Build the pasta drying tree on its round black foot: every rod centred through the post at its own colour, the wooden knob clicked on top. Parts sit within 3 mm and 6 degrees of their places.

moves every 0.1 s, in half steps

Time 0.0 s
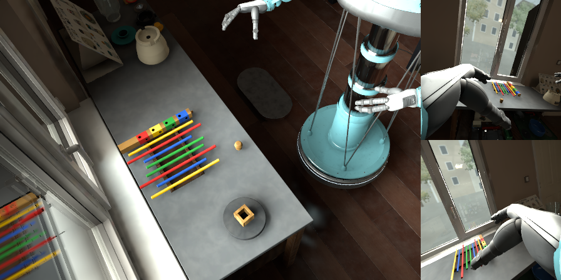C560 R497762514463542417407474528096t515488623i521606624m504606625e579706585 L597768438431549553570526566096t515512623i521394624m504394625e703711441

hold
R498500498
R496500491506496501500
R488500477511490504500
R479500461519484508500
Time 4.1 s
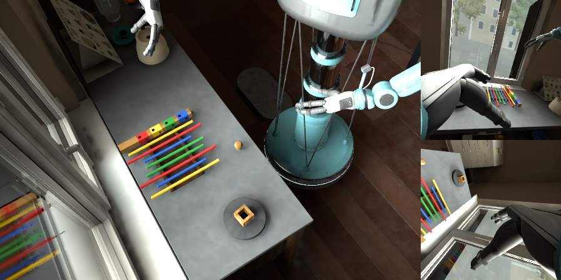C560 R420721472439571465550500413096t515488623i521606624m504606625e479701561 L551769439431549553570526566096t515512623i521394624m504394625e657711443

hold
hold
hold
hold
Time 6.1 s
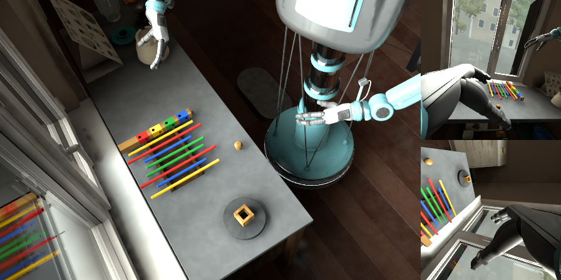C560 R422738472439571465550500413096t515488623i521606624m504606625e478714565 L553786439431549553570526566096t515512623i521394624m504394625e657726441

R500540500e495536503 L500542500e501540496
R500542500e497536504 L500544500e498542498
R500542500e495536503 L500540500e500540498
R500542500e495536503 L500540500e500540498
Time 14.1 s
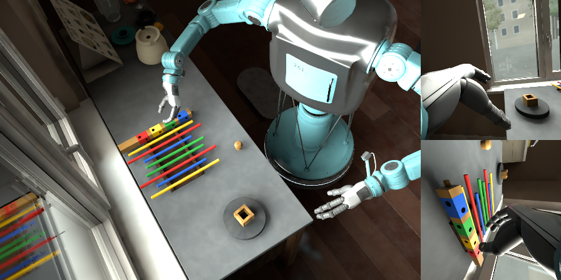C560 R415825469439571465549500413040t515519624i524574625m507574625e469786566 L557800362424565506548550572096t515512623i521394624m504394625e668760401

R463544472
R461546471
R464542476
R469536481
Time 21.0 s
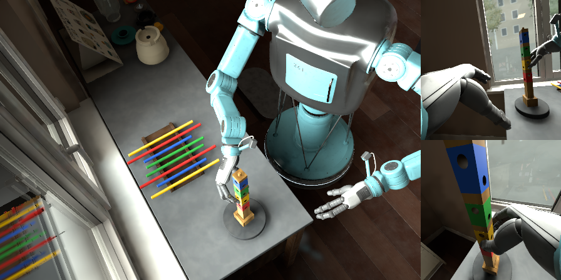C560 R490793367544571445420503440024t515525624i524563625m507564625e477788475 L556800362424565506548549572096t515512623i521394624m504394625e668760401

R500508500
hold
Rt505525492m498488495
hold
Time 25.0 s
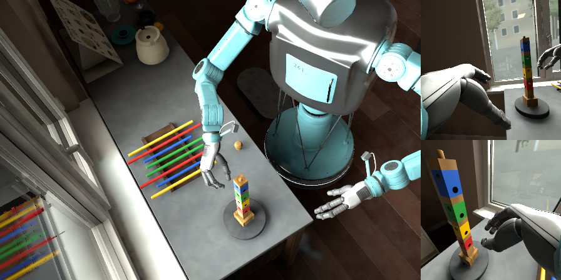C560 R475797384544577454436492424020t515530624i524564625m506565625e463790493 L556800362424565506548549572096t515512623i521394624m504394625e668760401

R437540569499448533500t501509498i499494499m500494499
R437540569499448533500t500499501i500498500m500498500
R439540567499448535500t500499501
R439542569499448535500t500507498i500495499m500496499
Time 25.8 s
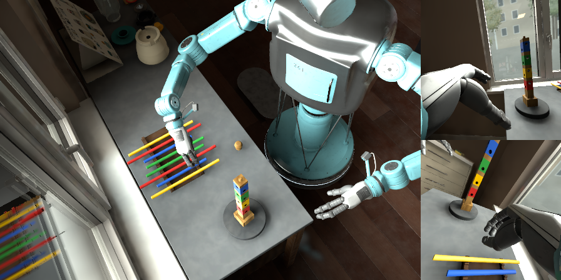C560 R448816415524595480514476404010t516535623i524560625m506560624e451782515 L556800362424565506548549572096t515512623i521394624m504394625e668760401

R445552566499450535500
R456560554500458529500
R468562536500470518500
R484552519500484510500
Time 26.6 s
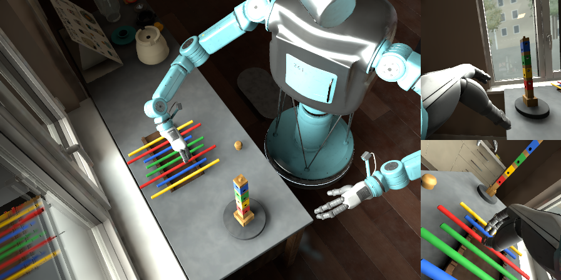C560 R437833427509598485549482415014t515533624i523561626m506561625e452785515 L556800362424565506548549572096t515512623i521394624m504394625e668760401

hold
hold
R501520496
R503540495
R504542493
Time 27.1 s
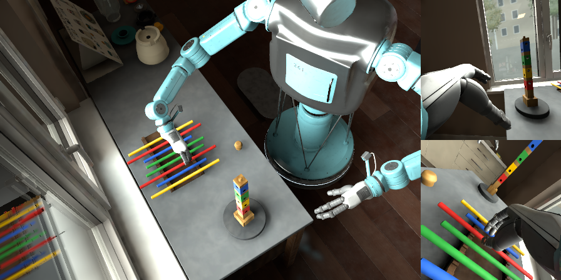C560 R437837427509598485549482414014t515533624i523561626m506561625e454786514 L556800362424565506548549572096t515512623i521394624m504394625e668760401

R503530495
R503516496
hold
hold
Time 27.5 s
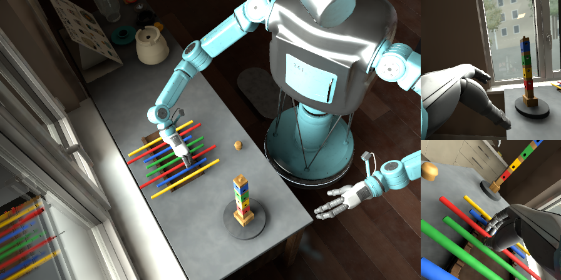C560 R438841426509598485549482414014t515533624i523561626m506561625e455788512 L556800362424565506548549572096t515512623i521394624m504394625e668760401

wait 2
Rt500504500i500495500m500495500
hold
Rt500502501i500494500m500495500
Rt500501499i500498499m500499499
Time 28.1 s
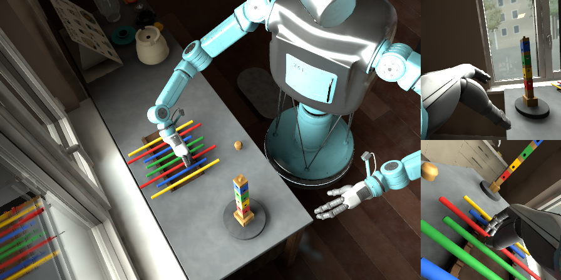C560 R438841426509598485549482414009t515533625i524557626m507558626e455787512 L556800362424565506548549572096t515512623i521394624m504394625e668760401

Rt500507497i499497498m500497498
Rt501513496i499495498m499496498
Rt501514496m499495498
R500500500i499494498
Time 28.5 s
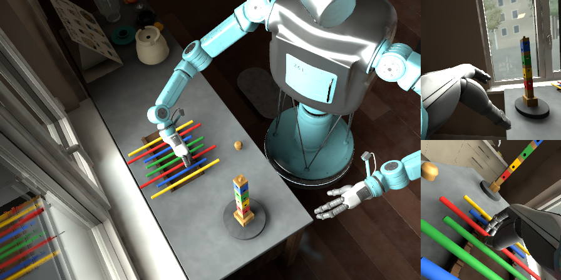C560 R438841426509598485549482414007t515536624i524558626m506558625e455787512 L556800362424565506548549572096t515512623i521394624m504394625e668760401

Rm500494497
Ri499493497
hold
R500488500
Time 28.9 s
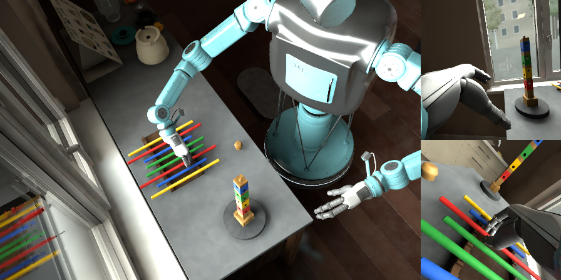C560 R438841426509598485549482414007t515535624i524557625m507557625e455788512 L556800362424565506548549572096t515512623i521394624m504394625e668760401

R500462500
R500440498501494506500
R505432495503482517500e480464500
R510442490507470526500e480462486
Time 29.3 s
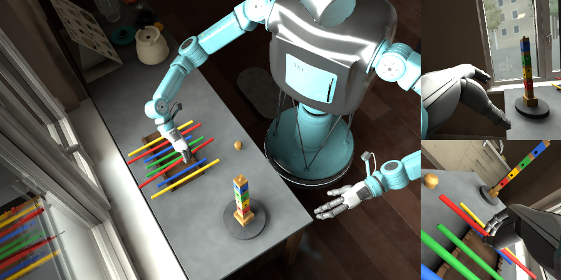C560 R438829425502599486557488419007t515535624i524557625m507557625e452783513 L556800362424565506548549572096t515512623i521394624m504394625e668760401

R515464489507460534500
R515482487508456540500
R515486487508454542500
R517486487508452542500
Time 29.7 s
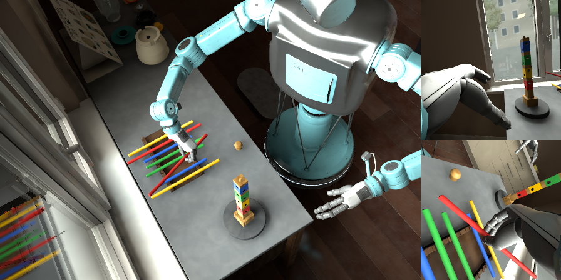C560 R440824423476597489580513442007t515535624i524557625m507558625e450778508 L556800362424565506548549572096t515512623i521394624m504394625e668760401

R515488489508454540500
R515490489508454540500
R514490491508454540500
R514490491508454542500
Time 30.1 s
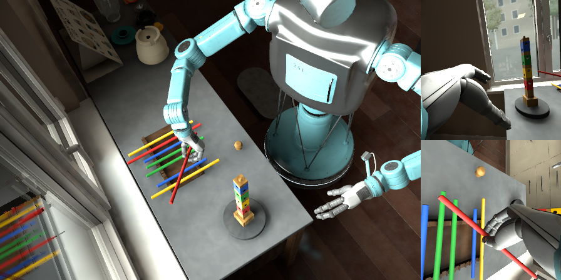C560 R442822420453586482587542473007t515535624i524557625m507558625e450774502 L556800362424565506548549572096t515512623i521394624m504394625e668760401

R514488491508454542500
R514490491508454540500
R512490492508454540500
R510490492508454542500
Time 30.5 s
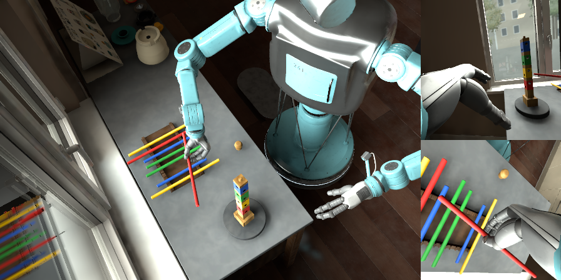C560 R445819418437570466573568504007t515535624i524557625m507558625e450772499 L556800362424565506548549572096t515512623i521394624m504394625e668760401

R512492492508454542500
R518494493508456540500
R529496498506456538500
R539502500506466530500
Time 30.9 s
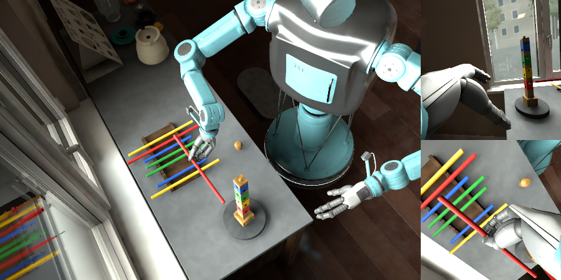C560 R449817416433553448545585528007t515535624i524557625m507558625e450771497 L556800362424565506548549572096t515512623i521394624m504394625e668760401

R545508501503482515500
R544510495
R531506486500500500500t503513496
R515502485
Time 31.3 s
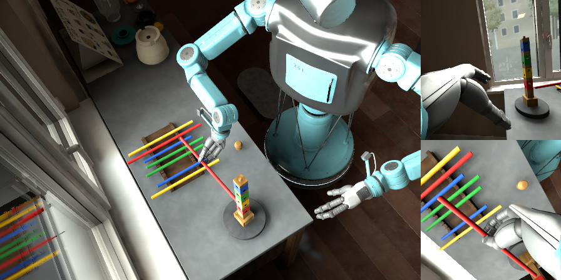C560 R457818414433550445540586531007t516536624i524557625m507558625e452772494 L556800362424565506548549572096t515512623i521394624m504394625e668760401

R506500493
hold
R500498500
hold
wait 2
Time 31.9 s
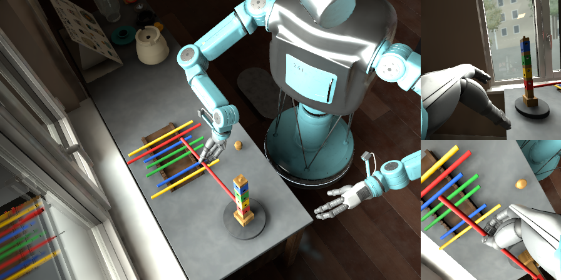C560 R457818414433550445540586531007t516536624i524557625m507558625e453772493 L556800362424565506548549572096t515512623i521394624m504394625e668760401

R500500498496500499500
R503498496495500497500e497494504
R503498496
R503498495
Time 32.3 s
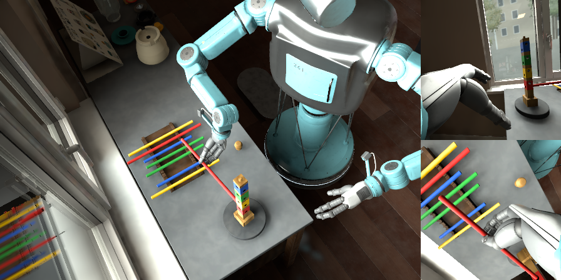C560 R458818413434550444541586529007t516536624i524557625m507558625e452772493 L556800362424565506548549572096t515512623i521394624m504394625e668760401

R506500493
R506500493
R508500491
R508500489
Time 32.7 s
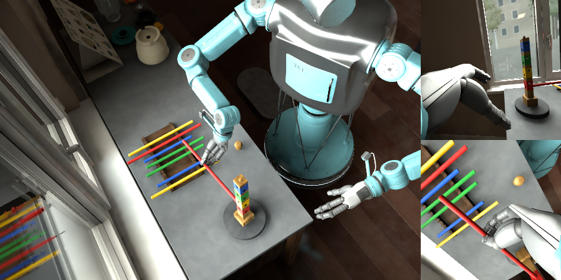C560 R459818411434550444541586529007t516536624i524557625m507558625e453772492 L556800362424565506548549572096t515512623i521394624m504394625e668760401

R506500491
hold
hold
hold
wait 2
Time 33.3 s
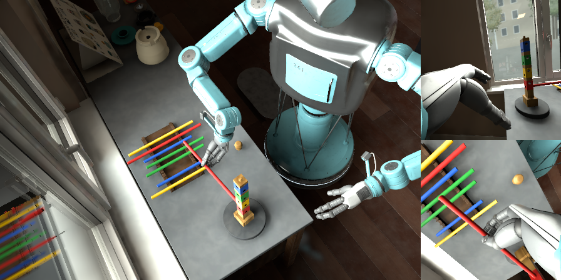C560 R460818410434550444541586529007t516536624i524557625m507558625e454772490 L556800362424565506548549572096t515512623i521394624m504394625e668760401

R513498484
R530498465
R541500449
R547500440
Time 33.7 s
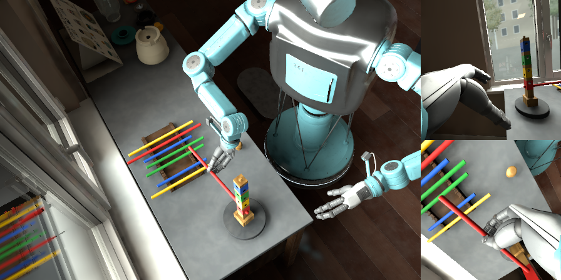C560 R466818402434550444541586529007t516536624i524557625m507558625e458772484 L556800362424565506548549572096t515512623i521394624m504394625e668760401

R550500435
R551498433
R551498433500500500500
R550500435
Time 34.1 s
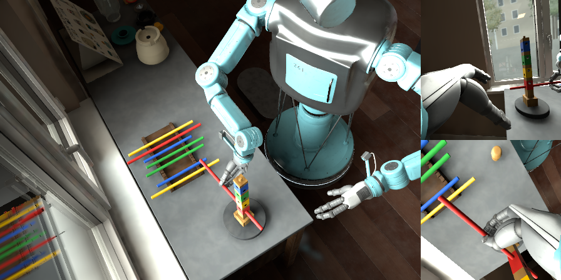C560 R477818388434550445541586529007t516536624i524557625m507558625e470771470 L556800362424565506548549572096t515512623i521394624m504394625e668760401

R550500435
R549500439e568478447
R538500453e554472458
R525498468e534474472
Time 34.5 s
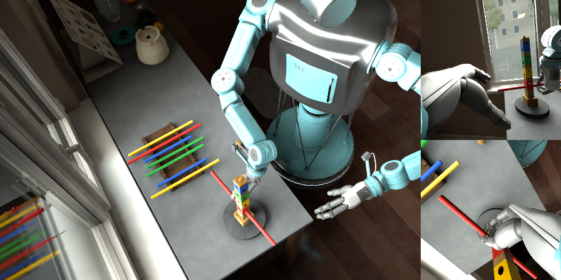C560 R486818376434550445541586529007t516536624i524557625m507558625e484767459 L557800362424565506548549572096t515512623i521394624m504394625e668760401

R511500486e515486487
hold
R500500500
hold
hold
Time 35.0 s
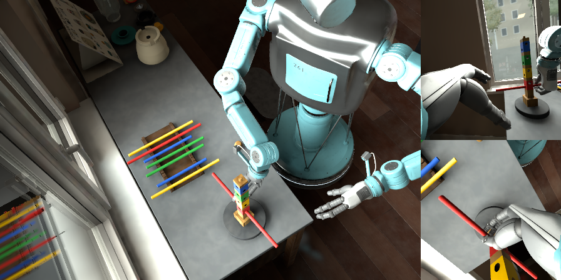C560 R487818375434550444541586529007t516536624i524557625m507558625e486765457 L556800362424565506548549572096t515512623i521394624m504394625e668760401

Rt501510497i499495499m500496498
Rt500503499i500498499m500498499
Rt500499500i500501500m500501500
Rt500499500
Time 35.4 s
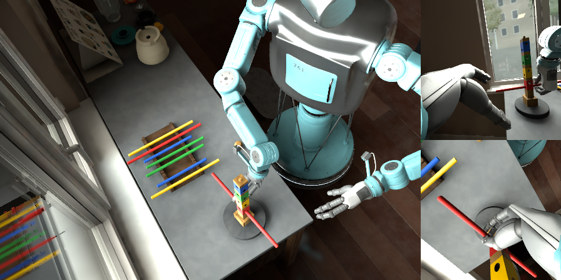C560 R487818375434550444541586529010t516534624i524558625m507559625e486765457 L556800362424565506548549572096t515512623i521394624m504394625e668760401

Rt500498500i500502500m500502500
Rt500498500i500502500m500502500
Rt500497500i500503500m500503500
Ri500503500m500503500
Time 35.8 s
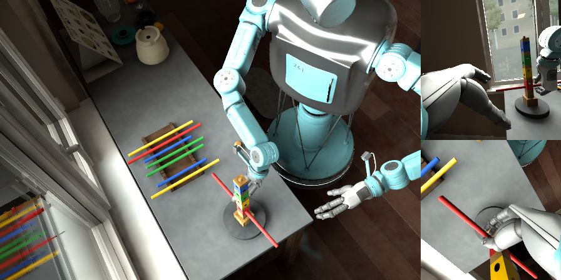C560 R487818375434550444541586529015t515531624i524561625m507562625e486765457 L556800362424565506548549572096t515512623i521394624m504394625e668760401

hold
hold
hold
Ri499501500
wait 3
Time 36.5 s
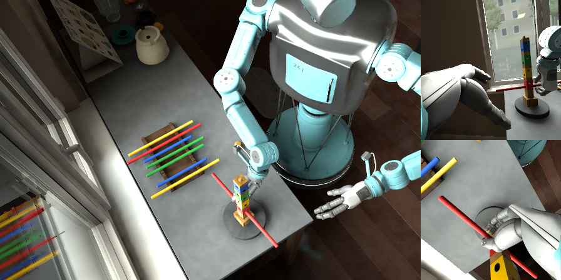C560 R487818375434550444541586529018t515531624i524563625m507563625e486765457 L556800362424565506548549572096t515512623i521394624m504394625e668760401

R517486516t500502500m499499500
R530472533500504498500t500506499i500497500m499497499
R513466556497516487500t500501500i501500500m500499500
R485466574495528474500t500505499i500497499m500497499
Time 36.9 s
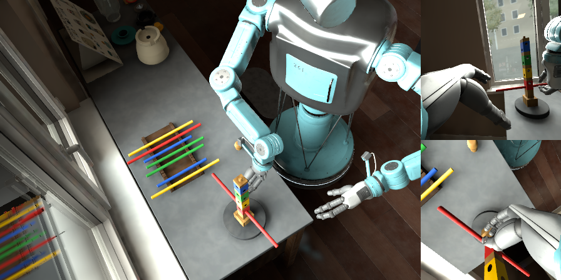C560 R491813382433552447546585526013t515534624i524562625m506561625e481765460 L557800362424565506548549572096t515512623i521394624m504394625e668760401

R450474582495538464500t500498500i500499500m500500501
R426484581494546458500
R414488578493550456500t500497501
R412490578493550454500
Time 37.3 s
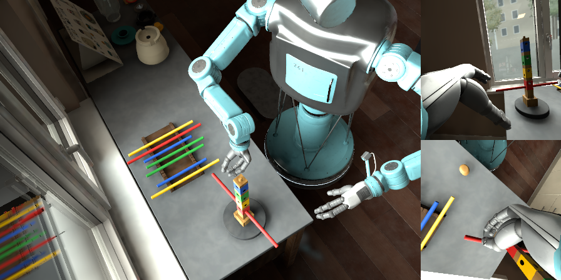C560 R477809400437569465573568503014t515532624i524561625m506561626e462769476 L556800362424565506548549572096t515512623i521394624m504394625e668760401

R414494578493548456500
R414500580495548456500e446512605
R412506580495548456500
R412510580493548456500
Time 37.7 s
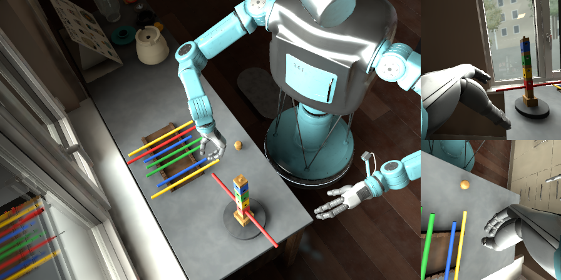C560 R459810418454587481587540471015t515532625i524561625m506561626e450772498 L556800362424565506548549572096t515512623i521394624m504394625e668760401

R412518580492548458500
R412522580492546458500
R412528580495546456500
R412534582495548456500
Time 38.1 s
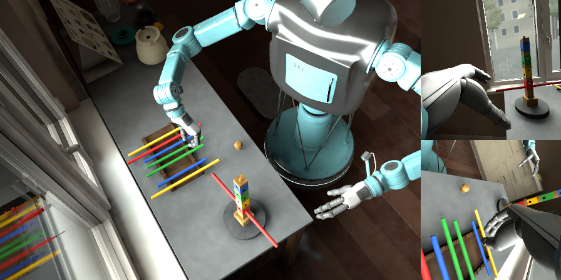C560 R442814435479597488579510440015t515532625i524561625m506561626e447774520 L556800362424565506548549572096t515512623i521394624m504394625e668760401

R412540582492548458500
R416546579492546460500
R432554563495536466500
R452560545497526477500
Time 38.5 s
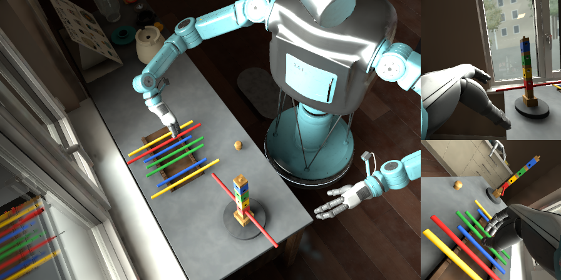C560 R425824451505599486555486418015t515532625i524561625m506561626e448777532 L556800362424565506548549572096t515512623i521394624m504394625e668760401

R474552525499514487500 L500500498
R492538509501506496500
R500520500
hold
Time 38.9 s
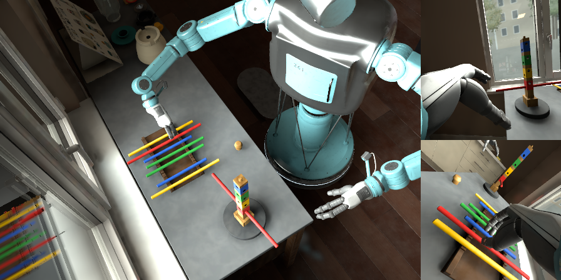C560 R422833454509598485548482414015t515532625i524561625m506561626e450780532 L556800362424565506548549572096t515512623i521394624m504394625e668760401

hold
hold
hold
R503520496e499502496
R504540493
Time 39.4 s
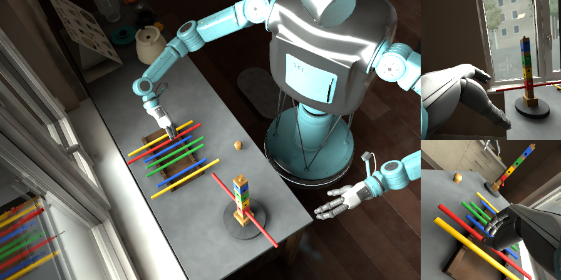C560 R422836454509598485549483414015t515532625i524561625m506561626e450780531 L556800362424565506548549572096t515512623i521394624m504394625e668760401

R504542493
R503532495
R500518498
hold
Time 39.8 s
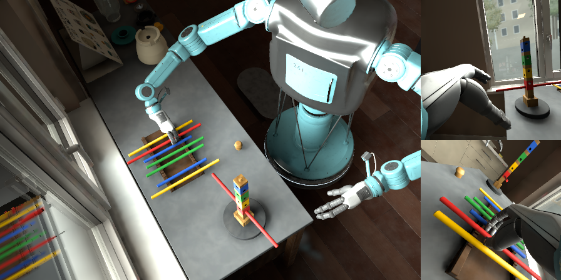C560 R423841453509598485549483414014t515532625i524561625m506561626e451783528 L556800362424565506548549572096t515512623i521394624m504394625e668760401

hold
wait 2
Rt500506500i500495500m500494499
hold
Rt500506500i500495500m500494500
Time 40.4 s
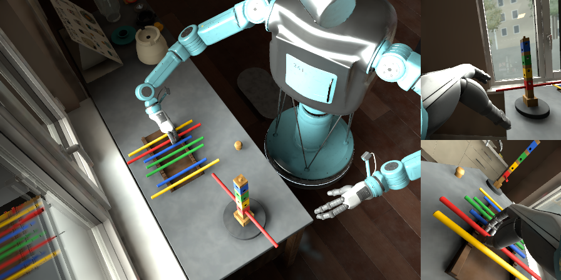C560 R423841453509598485549483414009t515534625i524558626m506558626e451783528 L556800362424565506548549572096t515512623i521394624m504394625e668760401

Rt500504498i500499499m500499499
Rt501509497i499497499m500497498
Rt501514495i499495498m500495497
Rt501514495i499494498m500494497
